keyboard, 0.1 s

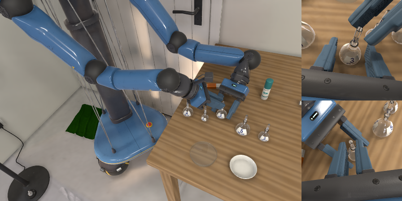R 156 614 520, 77 64 2, 3 0 -100, 18. L 169 670 519, -55 56 -62, -75 0 67, 52. Camera 693, -11 73 67, 99 15 0

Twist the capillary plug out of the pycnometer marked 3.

R> d2 f2 L> x18
